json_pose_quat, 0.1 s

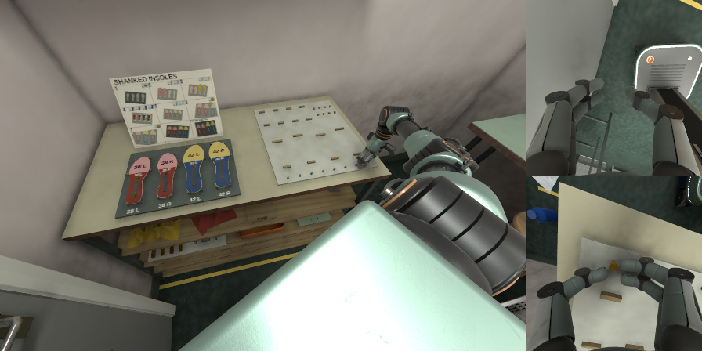R 319 -759 858, 0 0 -100, 6 100 0, 15, tips 0 -17 129, 12 15 131, -12 15 131. L 207 290 774, -3 13 -99, -11 -99 -12, 30, tips 0 24 145, 12 -23 147, -12 -23 147. Base. Head -36 52. Camera 112 -46 1512, 50 -36 -79, -59 -81 0
{"right": {"position": [0.319, -0.759, 0.858], "rotation": [0.001, -0.028, -1.000, 0.000], "gripper": 0.015, "thumb": [0.000, -0.017, 0.129], "index": [0.012, 0.015, 0.131], "middle": [-0.012, 0.015, 0.131]}, "left": {"position": [0.207, 0.290, 0.774], "rotation": [0.062, -0.996, 0.053, 0.017], "gripper": 0.030, "thumb": [0.000, 0.024, 0.145], "index": [0.012, -0.023, 0.147], "middle": [-0.012, -0.023, 0.147]}, "base": [0.000, 0.000, 0.000], "head": [-0.630, 0.908]}

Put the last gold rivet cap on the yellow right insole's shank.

{"right": {"rotation": [0.002, -0.028, -1.000, 0.000], "gripper": 0.012, "thumb": [0.000, -0.014, 0.129], "index": [0.012, 0.013, 0.131], "middle": [-0.012, 0.013, 0.131]}, "left": {"index": [0.012, -0.023, 0.146], "middle": [-0.012, -0.023, 0.146]}}
